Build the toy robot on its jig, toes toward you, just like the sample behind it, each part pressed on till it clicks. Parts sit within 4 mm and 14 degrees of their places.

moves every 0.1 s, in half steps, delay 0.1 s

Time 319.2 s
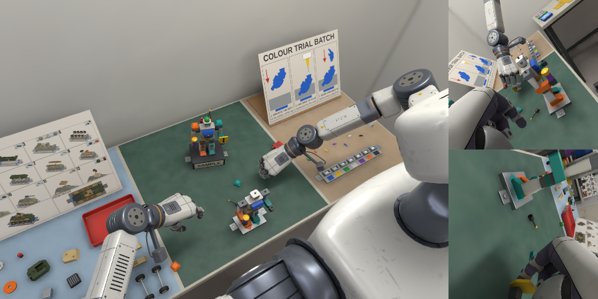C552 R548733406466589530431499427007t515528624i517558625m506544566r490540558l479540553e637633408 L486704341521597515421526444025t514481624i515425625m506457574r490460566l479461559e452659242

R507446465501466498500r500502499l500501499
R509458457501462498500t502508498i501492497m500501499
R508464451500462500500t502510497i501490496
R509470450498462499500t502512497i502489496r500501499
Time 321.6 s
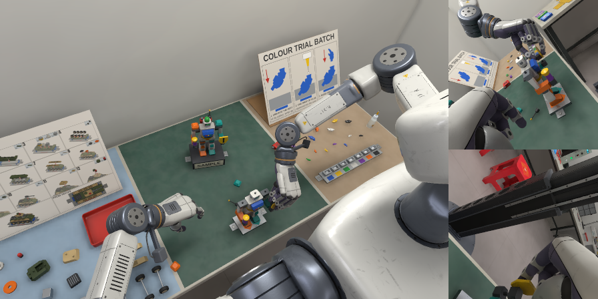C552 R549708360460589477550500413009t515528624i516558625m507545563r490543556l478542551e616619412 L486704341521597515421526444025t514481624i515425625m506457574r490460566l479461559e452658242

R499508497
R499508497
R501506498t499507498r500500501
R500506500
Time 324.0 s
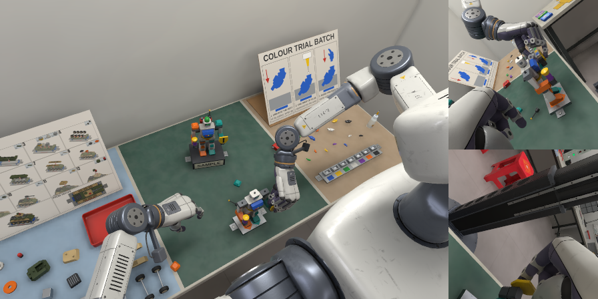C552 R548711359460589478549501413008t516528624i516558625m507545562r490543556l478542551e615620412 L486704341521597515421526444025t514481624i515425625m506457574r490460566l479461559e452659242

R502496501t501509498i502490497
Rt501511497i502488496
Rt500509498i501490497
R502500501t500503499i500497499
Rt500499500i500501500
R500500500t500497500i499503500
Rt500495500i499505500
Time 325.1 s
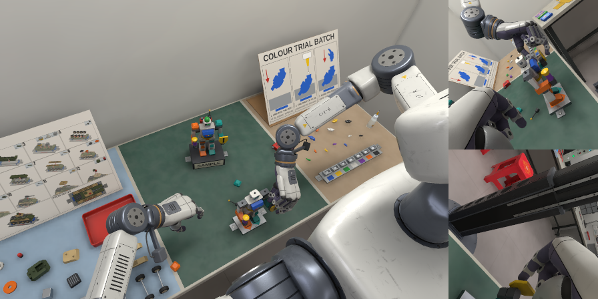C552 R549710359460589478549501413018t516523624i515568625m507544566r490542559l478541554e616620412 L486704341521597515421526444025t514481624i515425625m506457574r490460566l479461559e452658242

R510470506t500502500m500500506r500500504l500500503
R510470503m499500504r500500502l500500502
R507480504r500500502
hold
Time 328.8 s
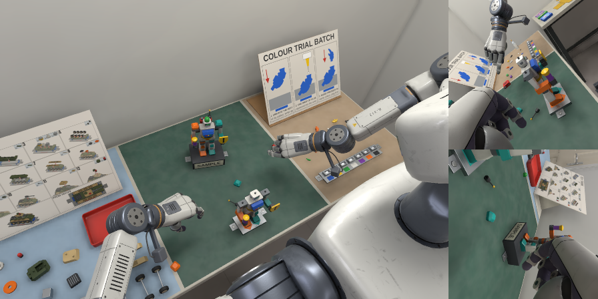C552 R559709415477572565406500467043t515507624i515587626m506543574r490540566l478539560e652617405 L486703341521597515421526444025t514481624i515425625m506457574r490460566l479461559e452658242

R501516533506536501500e492552498
R501516533507536500500e490554497
R501516533507538500500e482552499
R502518532507538500500
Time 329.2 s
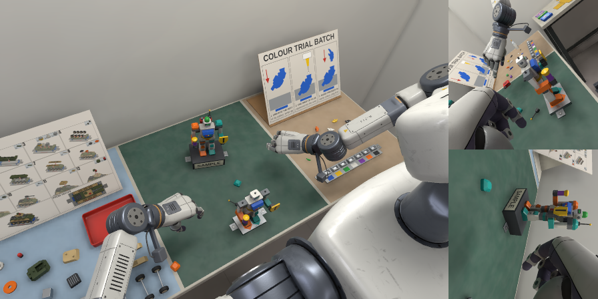C552 R560712422496569572400500494043t515507624i515587626m506543574r490540566l478539560e650628405 L486703341521597515421526444025t514481624i515425625m506457574r490460566l479461559e452658242

R500516532507538500500
R500518532507538500500
R501518531507536500500
R503518530506536497500
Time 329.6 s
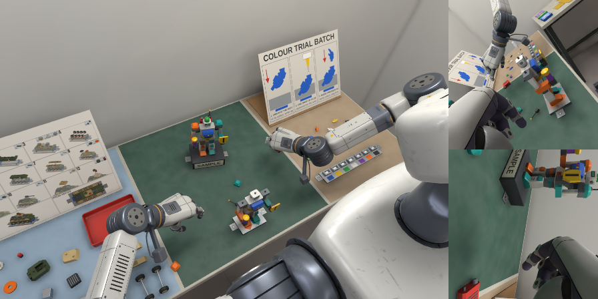C552 R561716430517565574403500523043t515507624i515587626m506543574r490540566l478539560e643636406 L486704341521597515421526444025t514481624i515425625m506457574r490460566l479461559e452658242

R503518527506538497500e449528504
R501520526506538497500e445528502
R501524526506538497500e447530499
R503526523506536497500e449532496
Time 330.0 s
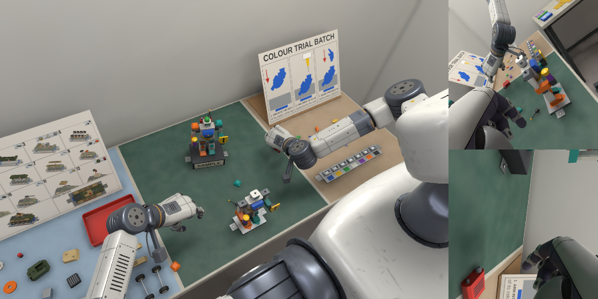C552 R562720436538562569413500549043t515507624i515587626m506543574r490540566l478539560e632642406 L486704341521597515421526444025t514481624i515425625m506457574r490460566l479461559e452658242

R503532518505532496500
R502536513504526498500
R500532507503516499500
R499526502
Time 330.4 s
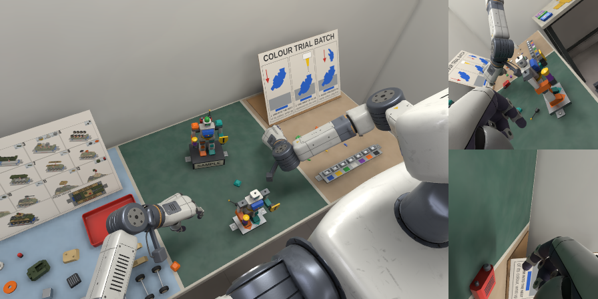C552 R564727439555558559427500568043t515507624i515587626m506543574r490540566l478539560e622649405 L486704341521597515421526444025t514481624i515425625m506457574r490460566l479461559e452658242

R500512500
hold
R500500500
hold
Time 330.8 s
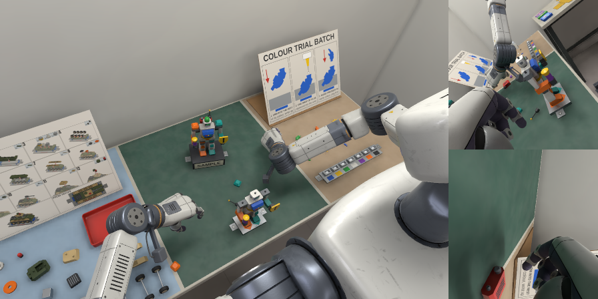C552 R564730439557558558429499570043t515507624i515587626m506543574r490540566l478539560e621652404 L486704341521597515421526444025t514481624i515425625m506457574r490460566l479461559e452658242

R500504500t500504500i500496500
R500520500
R501538498498498499500t500504500i500496500
R501540498t500504500i500496500
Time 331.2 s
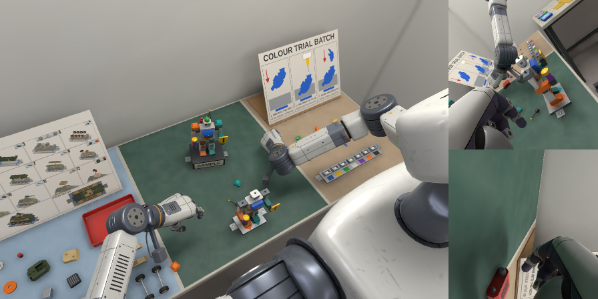C552 R564733440557558558429500570038t515510624i515583626m506543574r490540566l478539560e620653403 L486704341521597515421526444025t514481624i515425625m506457574r490460566l479461559e452658242

R500530500i500496500
R500518500t500503500i500496500
R501510498t500503500i499495500e491502499
R500504500t500504500i499495500
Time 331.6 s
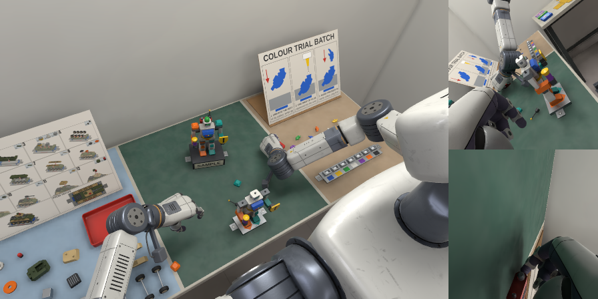C552 R564739439557558558428500569032t515514624i515579626m506543574r490540566l478539560e619657401 L486704341521597515421526444025t514481624i515425625m506457574r490460566l479461559e452658242

Rt500504500i500494500
Rt500504500i500494500
Rt500504500i500494500
Rt500504500i500493500
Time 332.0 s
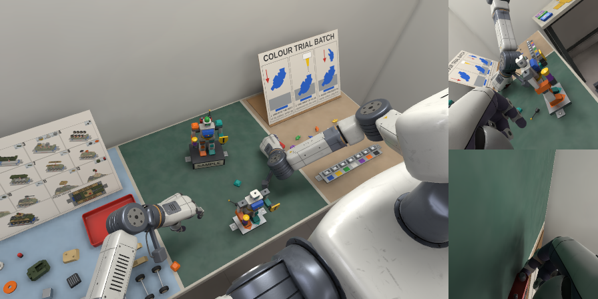C552 R564739439557558558428500569025t515518624i515573626m506543574r490540566l478539560e618656402 L486704341521597515421526444025t514481624i515425625m506457574r490460566l479461559e452658242

Rt500501500i500497500
Rt501507499i501492498m500500499r500500499l501501499
Rt501512498i502487497m500500497r500500497l501500497
Rt501516497i502485496l501500497
Rm500500497r500500497l501500497
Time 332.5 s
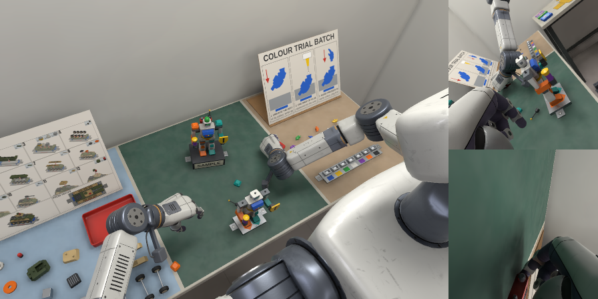C552 R564739439557558558428500569023t515519625i515570626m506543573r490540565l479539559e618656402 L486704341521597515421526444025t514481624i515425625m506457574r490460566l479461559e452658242

R500498500t501516497i502484496m500500497r500500497l501501497
R500488500m500500497
R500472500m500500497r500500497l500500498
R500454500m500500497r500501497l500500498
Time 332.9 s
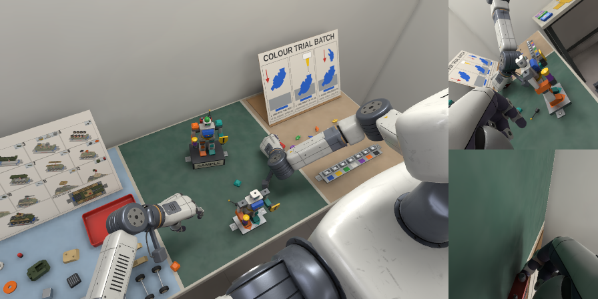C552 R564738439556558558428500569022t515519624i515570626m506543569r490540561l479540555e618656402 L486704341521597515421526444025t514481624i515425625m506457574r490460566l479461559e452658242

R499440497498496503500
R493426489490490508500m500500497r500501498l500501498e539450521
R487418478483482513500e552438522
R483422469479478516500e559442514
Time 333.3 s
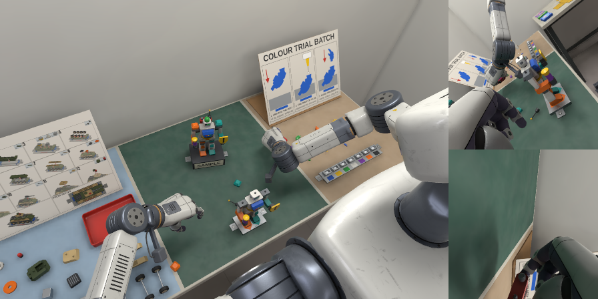C552 R563726438553562559426500567022t515519624i515570626m506543566r490541558l479540553e624648405 L486704341521597515421526444025t514481624i515425625m506457574r490460566l479461559e452658242

R483432466478478517500m500501498r500501499l500501499e556448508
R479438464475476518500
R476446462474476517500
R476450462473476514500m500501499r500501499
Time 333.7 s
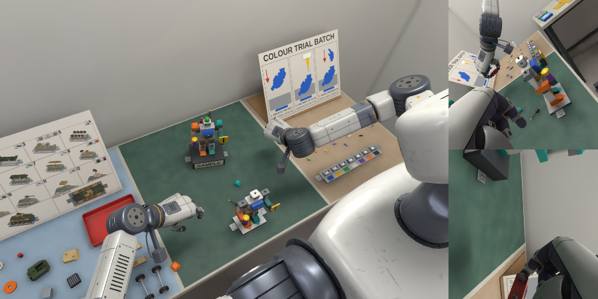C552 R558711431534576555415500553023t515519624i515570626m506544563r490542557l478541551e636637407 L486704341521597515421526444025t514481624i515425625m506457574r490460566l479461559e452658242

R476454462474476513500
R474458461472476511500
R472462460471476510500
R472464460471476510500
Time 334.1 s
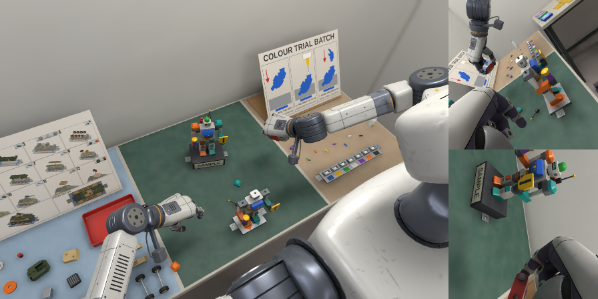C552 R552702422517589543407500537023t515519624i515570626m506545562r490542556l478541551e644629407 L486704341521597515421526444025t514481624i515425625m506457574r490460566l479461559e452658242

R472468460472476509500e508462502
R472472460471476506500
R472476460471476506500
R471478459469476505500
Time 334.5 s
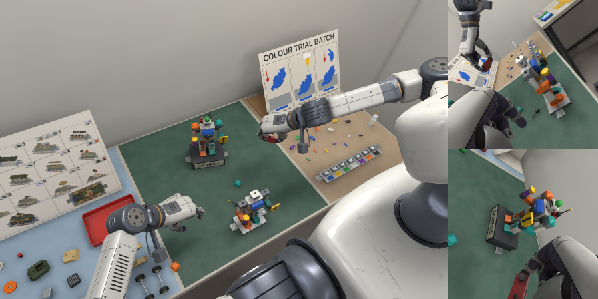C552 R546695413506597526402500519023t515519624i515570626m506545562r490542556l478541551e646622407 L486704341521597515421526444025t514481624i515425625m506457574r490460566l479461559e452658242

R471480459470476503500
R471482459471476502500
R471486459469476501500
R472490458469476498500
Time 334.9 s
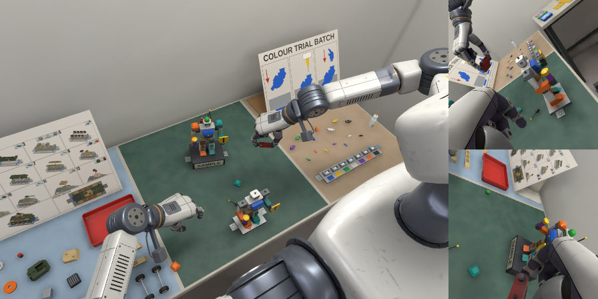C552 R540691403500600505400500501023t515519624i515570626m506545562r490542556l478541551e642617409 L486704341521597515421526444025t514481624i515425625m506457574r490460566l479461559e452658242

R471494459469476498500
R472498458470476496500
R472500458470476496500
R472502458471476494500
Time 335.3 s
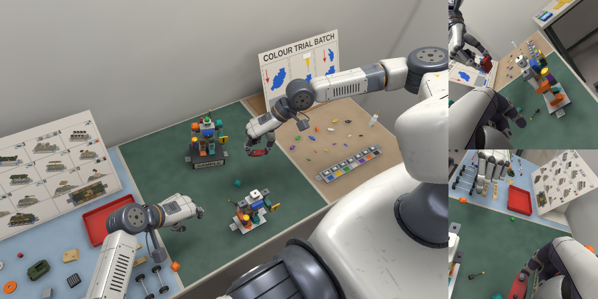C552 R534689394503598483401500484023t515519624i515570626m506545562r490542556l478541551e634619410 L486704341521597515421526444025t514481624i515425625m506457574r490460566l479461559e452658242

R472506458472476493500
R474512457470476492500
R477520456471476490500
R481528454472476488500e436538495
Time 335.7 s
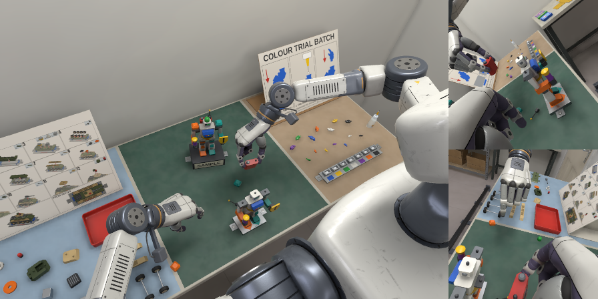C552 R528690384513592464406500466023t515519624i515570626m506545562r490542556l478541551e623627411 L486704341521597515421526444025t514481624i515425625m506457574r490460566l479461559e452658242

R487532455477478488500
R498534457482484492500
R507532460489490496500
R512524472497496498500t503516497r499501500
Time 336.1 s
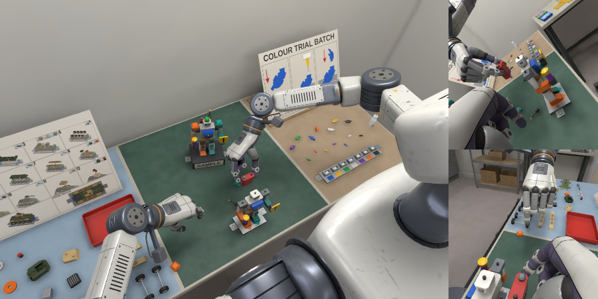C552 R526696373527583451412500452023t515519624i515570626m506545562r490542556l478541551e611636409 L486704341521597515421526444025t514481624i515425625m506457574r490460566l479461559e452659242

R513514482
R508506491
R502502497
hold
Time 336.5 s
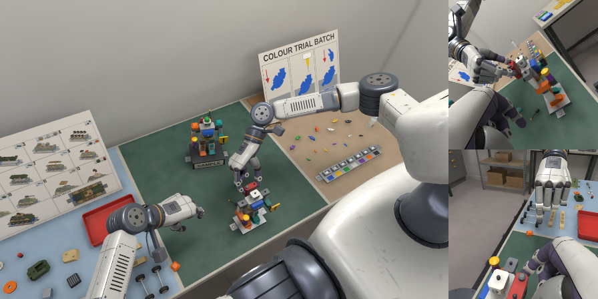C552 R528700369528582450413500450023t516519624i515570626m506545562r490543556l478541551e612638409 L486704341521597515421526444025t514481624i515425625m506457574r490460566l479461559e452659242

hold
Rt500520496i502481495m500500501
Rt502531490i504470489r500500501
Rt503538487i506465485
Rt503538486i507464484r501500500
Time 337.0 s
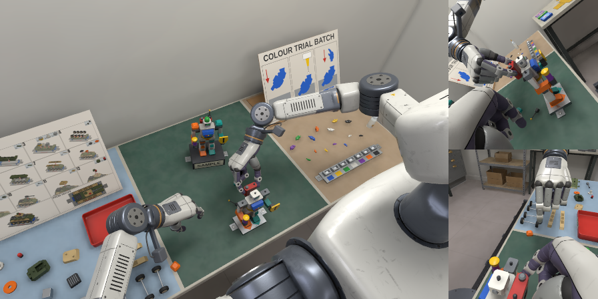C552 R528700369528582450413500450022t516520624i514569625m506545563r490543556l478541551e612638409 L486704341521597515421526444025t514481624i515425625m506457574r490460566l479461559e452659242

Rr500500499
Ri507463484
hold
R499502497499498502500
R500506496496496502500
R501508494495496504500
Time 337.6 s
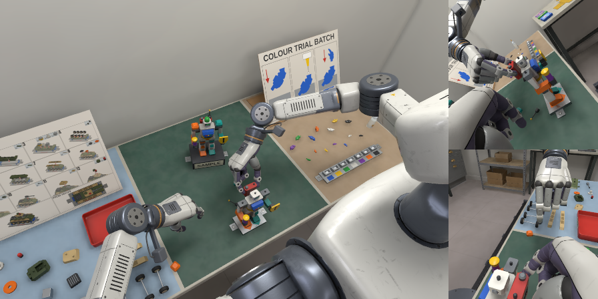C552 R528700369528582450414499450021t516521624i514570625m506545563r490543556l478541551e612639409 L486704341521597515421526444025t514481624i515425625m506457574r490460566l479461559e452659242

R501506494495496504500
R500506496
hold
R500506500
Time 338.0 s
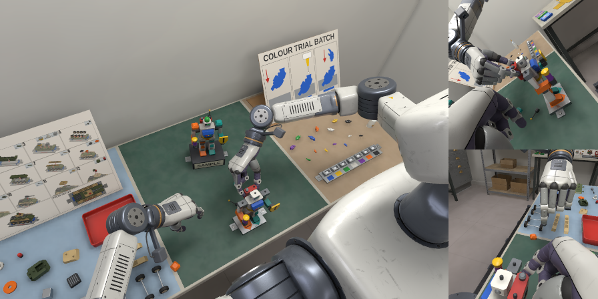C552 R528701367528581448415495447021t516521624i514570625m506545563r490543556l478541551e612641408 L486704341521597515421526444025t514481624i515425625m506457574r490460566l479461559e452659242

R502506501
R500506500
R500508500
hold
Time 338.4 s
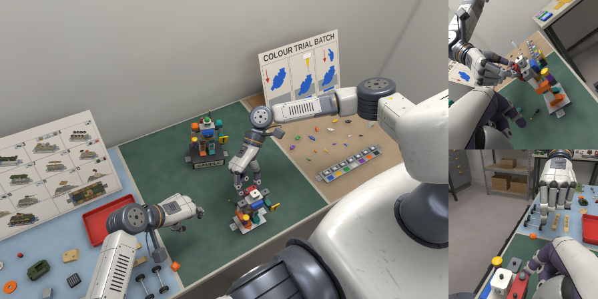C552 R528702367527581448415495448021t516521624i515570625m506545563r490543556l478541551e612641408 L486704341521597515421526444025t514481624i515425625m506457574r490460566l479461559e452658242

Rt501537487m500500499
R503508499
hold
R503506499
R501500498
R501496498
R502494501
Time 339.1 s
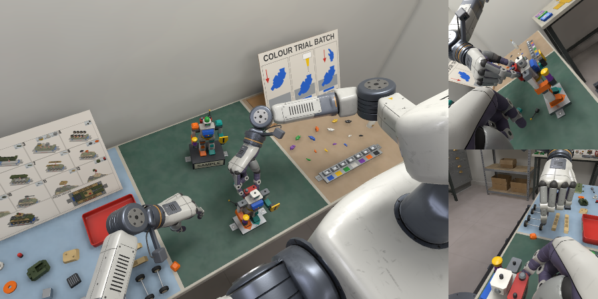C552 R528702367528581449415496448021t516521624i515570625m506545562r490543556l478541551e612642408 L486704341521597515421526444025t514481624i515425625m506457574r490460566l479461559e452659242

R501494503498500499500e499492502
R501498503e497494501
R500504500e497496501
R500506500e498502499
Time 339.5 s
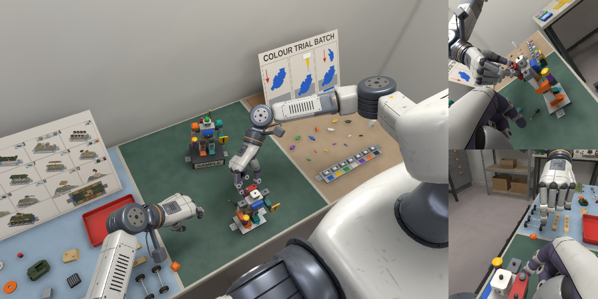C552 R528701368528581448415496448021t514521624i515570625m506545562r490543556l478541551e611640408 L486703341521597515421526444025t514481624i515425625m506457574r490460566l479461559e452658242

R500506500
R500506500
R500506500
hold
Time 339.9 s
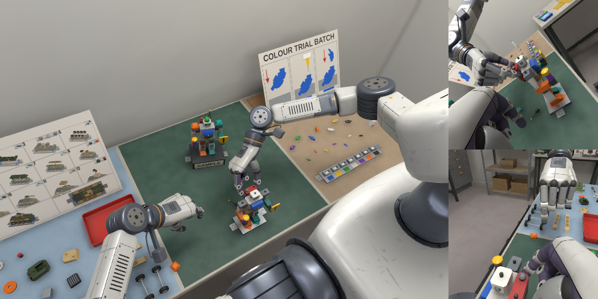C552 R528702368528581448415496447021t514521624i515570625m506545562r490543556l478541551e611641408 L486704341521597515421526444025t514481624i515425625m506457574r490460566l479461559e452658242

hold
hold
R500504500
R500510500500498500500
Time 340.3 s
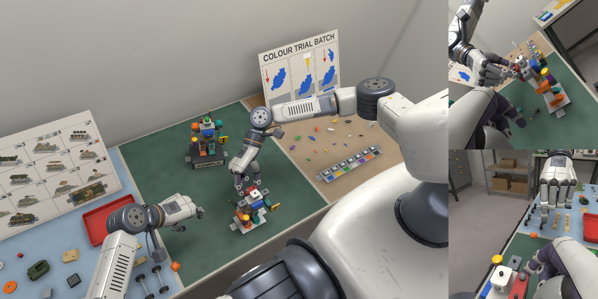C552 R528703368528581448415496447021t514521624i515570625m506545562r490543556l478541551e611641408 L486704341521597515421526444025t514481624i515425625m506457574r490460566l479461559e452658242

R500512500
R500514500
hold
hold
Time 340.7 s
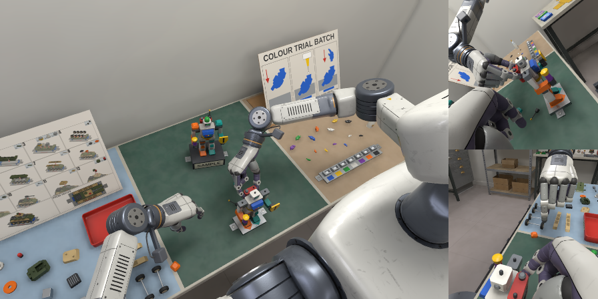C552 R528704368528581448415496447021t516521624i515569625m506545562r490543556l478541551e610642407 L486704341521597515421526444025t514481624i515425625m506457574r490460566l479461559e452658242

R501506498
R501500498t500537487
R501496498
R500492500
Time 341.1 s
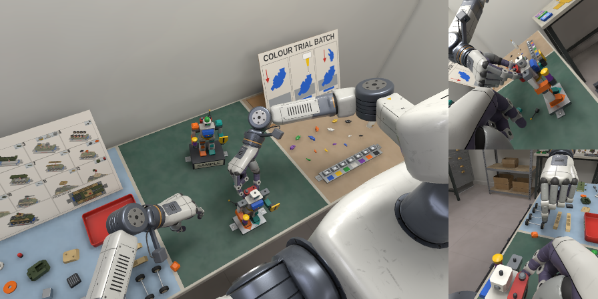C552 R528703368529581448416496447022t515521624i515570625m506545562r490543556l478541551e610642407 L486704341521597515421526444025t514481624i515425625m506457574r490460566l479461559e452658242

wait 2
R499496502t501528492i505471490
R499498502t500510498i502490498
Rt500499500i500501500
Rt500497500i500503500
